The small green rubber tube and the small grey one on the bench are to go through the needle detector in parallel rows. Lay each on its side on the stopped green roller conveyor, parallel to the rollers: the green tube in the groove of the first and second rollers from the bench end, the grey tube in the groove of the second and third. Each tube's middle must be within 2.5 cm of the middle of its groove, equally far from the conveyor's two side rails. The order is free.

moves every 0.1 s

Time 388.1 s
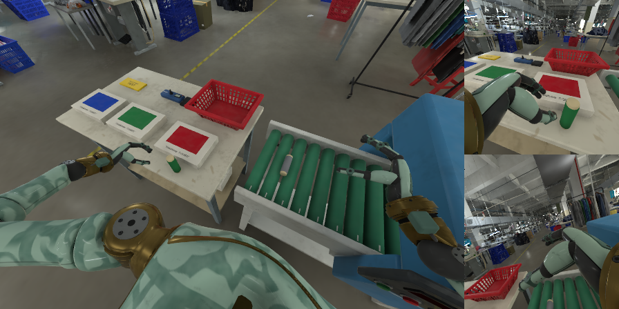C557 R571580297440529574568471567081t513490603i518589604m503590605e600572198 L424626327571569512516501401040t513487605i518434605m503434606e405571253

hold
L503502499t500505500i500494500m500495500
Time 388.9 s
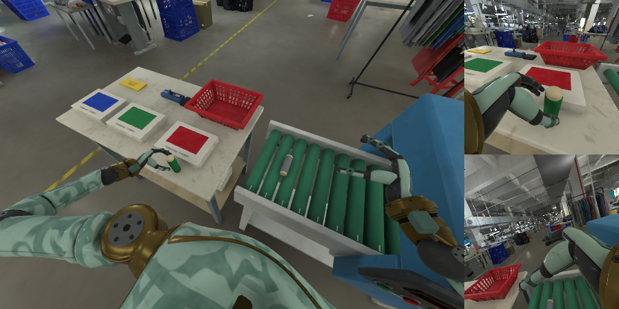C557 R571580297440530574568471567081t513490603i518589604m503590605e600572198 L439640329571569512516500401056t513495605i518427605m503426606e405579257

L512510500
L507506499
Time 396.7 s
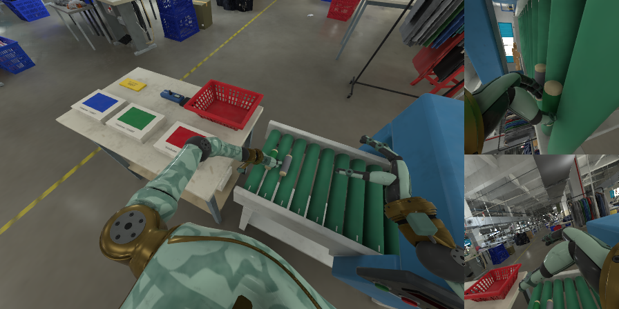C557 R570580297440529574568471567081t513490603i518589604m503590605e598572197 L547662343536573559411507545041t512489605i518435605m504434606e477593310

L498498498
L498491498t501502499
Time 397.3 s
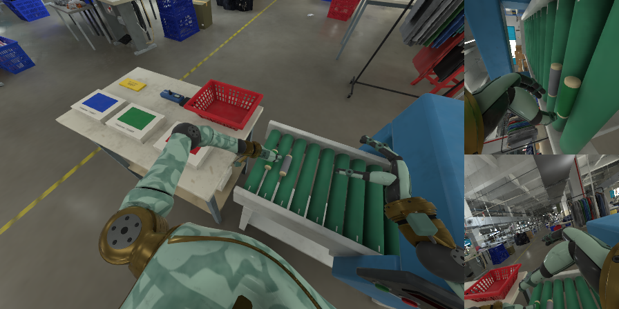C557 R570580297440529574568471567081t513490603i518589604m503590605e598572197 L543648343539572557413510548041t513488604i518434605m504434606e471583312

L471459501499504496500
L465461502498505496500t500499500
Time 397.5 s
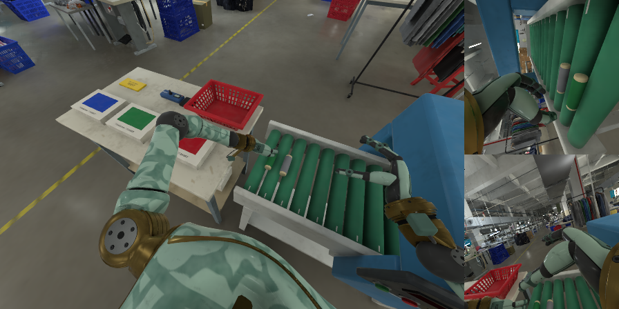C557 R570580297440529574568471567081t513490603i518589604m503590605e598572197 L537639343543571555415513551040t512487604i518434605m504434606e465575313

L462466502497505497500
L465473502497504497500
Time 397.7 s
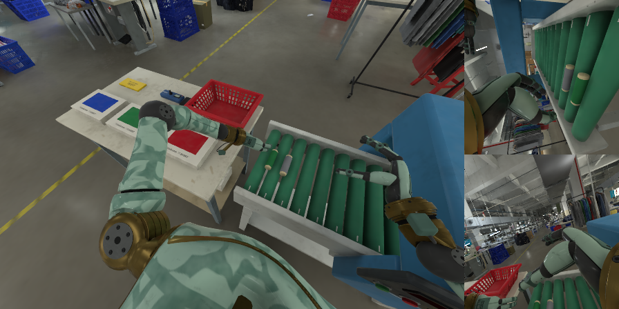C557 R570580297439529574568471567081t513490603i518589604m503590605e599572197 L529632344547571552417516553040t512487604i518434605m504434606e460566312

L470481502498504497500e484486495
L476487502498504497500e488494497
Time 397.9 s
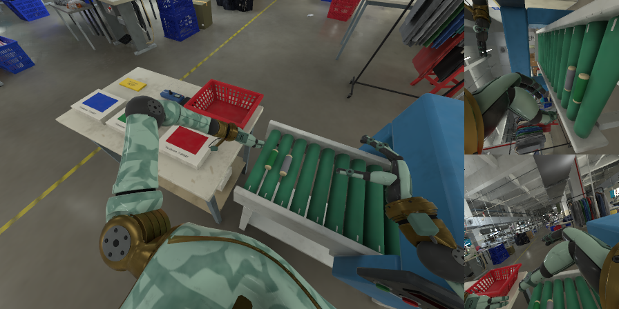C557 R571580297440529574568471567081t513490603i518589604m503590605e599572197 L523628345550571550419519556040t513487604i518434605m504434606e455562311

L483492501498503498500
L491496500
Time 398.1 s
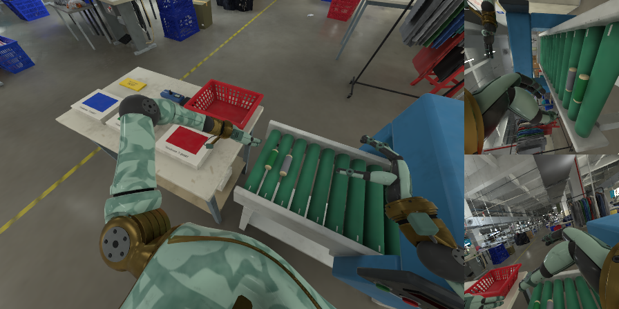C557 R571580297440529574568471567081t513490603i518589604m503590605e599572197 L520627345552571548420521557040t513487604i518434605m504434606e453561310

hold
L500500499
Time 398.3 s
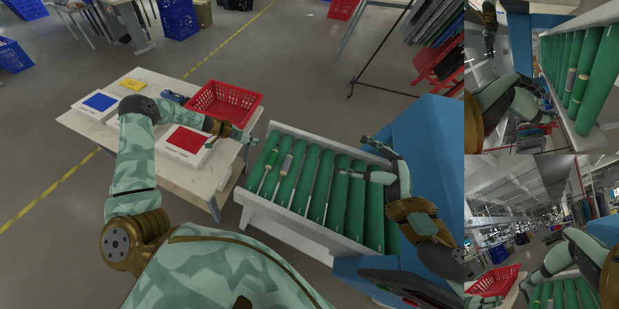C557 R571580297440529574568471567081t513490603i518589604m503590605e599572197 L520627345552571548420521557040t513487604i518434605m504434606e453561310

hold
hold
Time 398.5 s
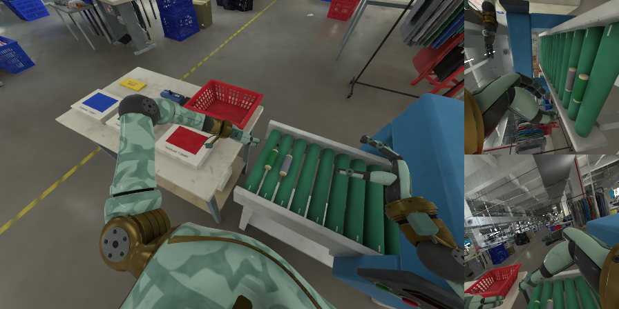C557 R571580297440529574568471567081t513490603i518589604m503590605e599572197 L520627345552571548420520557040t513487604i518434605m504434606e453561310

hold
hold
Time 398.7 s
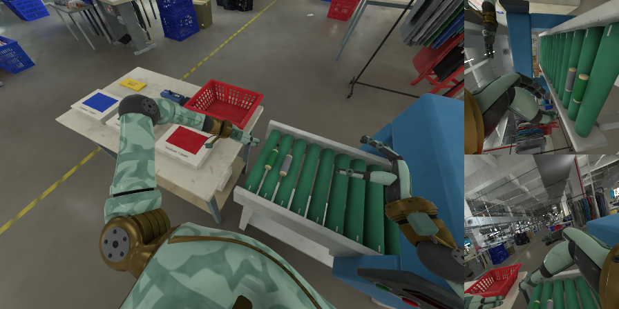C557 R571580297440529574568471567081t513490603i518589604m503590605e599572197 L520627345552571548420520557040t513487604i518434605m504434606e453561310

hold
hold
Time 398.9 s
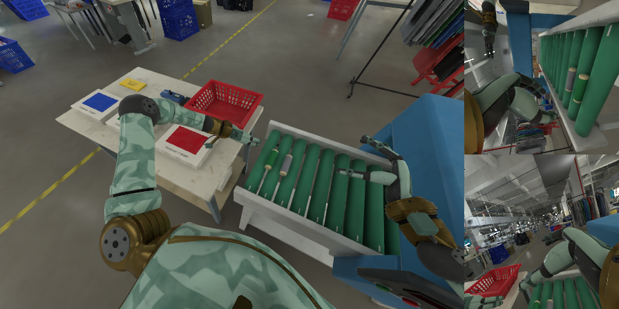C557 R571580297440529574568471567081t513490603i518589604m503590605e599572197 L520627345552571548420520557040t513487604i518434605m504434606e453561310

hold
hold
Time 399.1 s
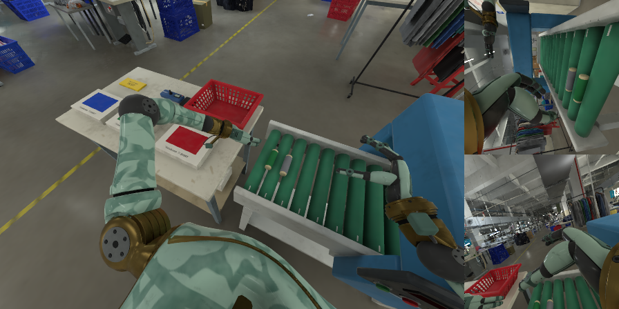C557 R571580297440529574568471567081t513490603i518589604m503590605e599572197 L520627345552571548420520557040t513487604i518434605m504434606e453561310

done
